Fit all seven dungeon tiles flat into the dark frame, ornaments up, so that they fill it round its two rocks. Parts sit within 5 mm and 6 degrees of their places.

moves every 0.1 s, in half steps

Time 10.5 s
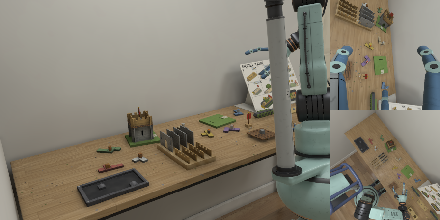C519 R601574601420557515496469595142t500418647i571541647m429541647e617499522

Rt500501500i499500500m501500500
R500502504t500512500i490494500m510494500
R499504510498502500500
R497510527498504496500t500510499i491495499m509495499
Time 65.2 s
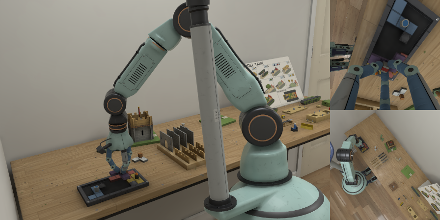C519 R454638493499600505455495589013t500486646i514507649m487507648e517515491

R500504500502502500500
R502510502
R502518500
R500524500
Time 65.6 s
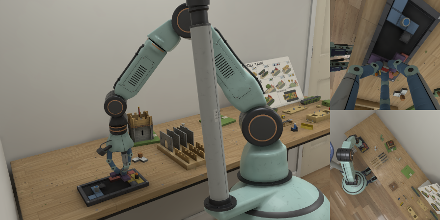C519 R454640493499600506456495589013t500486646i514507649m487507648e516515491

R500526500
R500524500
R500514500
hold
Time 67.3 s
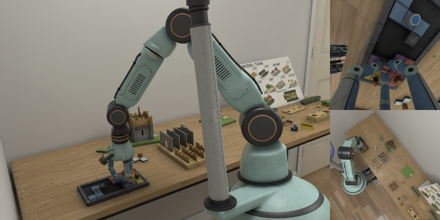C519 R454647494498600506455494589014t500486647i514507649m487507649e512518491

R500498500t500498500i502501500m498501500
Rt500496499i503502499m497502499
R500492500t500490499i509506498m490506498
R500484502t500493500i507505498m492505498
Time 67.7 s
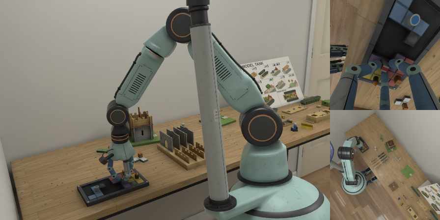C519 R454647494498600506455494589023t500481646i518509648m483509648e513518491

R495472513502502504500i504503498m496503499
R491462529503502510500i500500499
R482460555504504518500
R473466580507506523500i499500500
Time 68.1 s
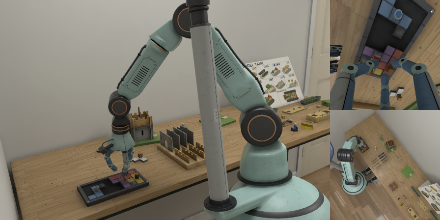C519 R453640498493599507456490590032t500477646i522512647m479512647e519514493

R466478603509508525500i499500500m501500500
R460488620509508525500
R457494624506510517500
R457496626503510508500
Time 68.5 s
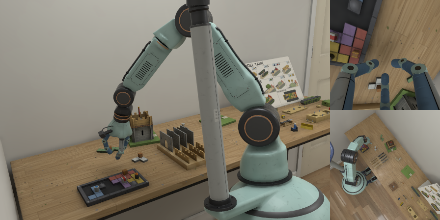C519 R444636522476596513465479591031t500477646i521512646m480512647e520516500

R455500628497510494500
R457504624490510485500
R459510612487510477500
R462512601485508474500
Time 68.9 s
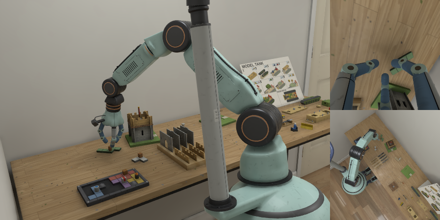C519 R435636549483598510471485594031t500477646i521512646m480512647e509530513

R471512576487506479500
R478510555492506485500
R488504534495504491500
R492504519497502494500
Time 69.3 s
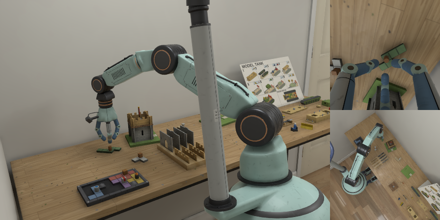C519 R429639564499600501474499596031t500477646i521512646m480512647e500548521

hold
hold
hold
R500514498500498502500
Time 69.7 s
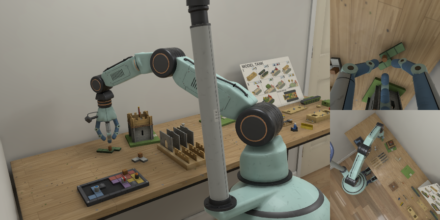C519 R429639565500600500474500597031t500477646i521512646m480512647e499550521

R500528496
R500534498
R500536498
R500534500
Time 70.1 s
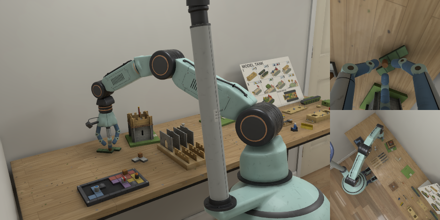C519 R429646565500600500473500596031t500477646i521512646m480512647e498552522

R500526500
R498514500
hold
R500500500
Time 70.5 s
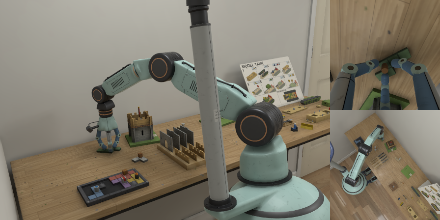C519 R429650565500600500473500596031t500477646i521512646m480512647e498554522

hold
Rt500508500i494496501m507496500
Rt500510500m506496501
Ri494496501m506496501
Ri493496499m506496499
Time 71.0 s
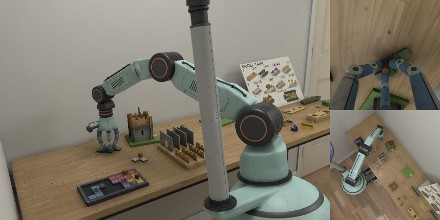C519 R429650565500600500473500596017t500485647i515509648m485509648e498554522

Rm505497499
hold
Ri494497498m507497498
Rt500502500i491496497m509496497
Ri489496496m511495496
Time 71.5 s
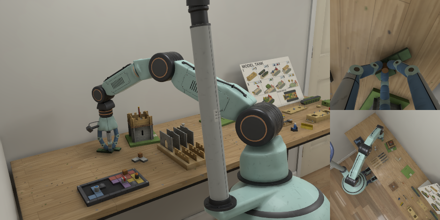C519 R429649565500600500473500596012t500486647i512506648m488506648e498554522

Rt500503499i487496494m513495494
Rt500504498i486496493m514495493
Rt500505497m513497493
hold
R500498500
R500490500
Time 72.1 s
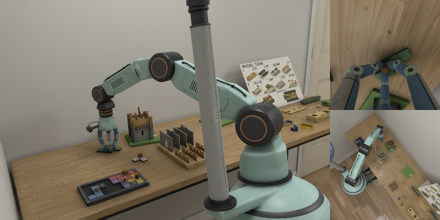C519 R429649565500600500473500596011t500486647i512506648m488506648e498554522

R500478500
R500452500
R500430500
R502422500
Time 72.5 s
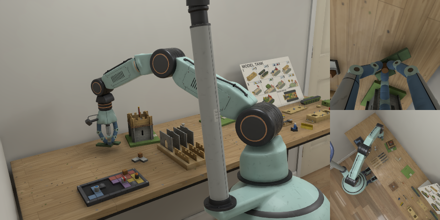C519 R429640565499600500473499596011t500486646i512506648m488506648e499549521

R500424500
R500454500
R500486500
hold
